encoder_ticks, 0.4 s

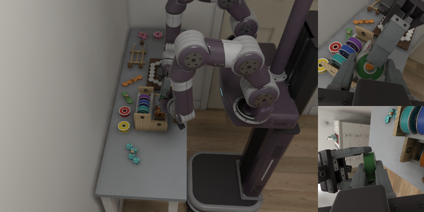R joints -4 35 34 109 -80 -61 72, 379 25 198, 11 87 -48, 27 -49 -83, 20. L joints 7 30 37 120 -69 -60 -12, 378 45 198, 35 -78 -53, -93 -37 -6, 55. Torso joints 798. Base. Camera 351 891 1106, 4 -66 -75, -100 -6 0
2005,2450,2432,3293,1137,1352,2872,20,2128,2384,2474,3409,1260,1361,1917,55,798,0,0,2048

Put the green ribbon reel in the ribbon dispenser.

2001,2452,2433,3290,1142,1354,2872,0,2130,2390,2472,3405,1250,1357,1921,74,798,0,0,2048
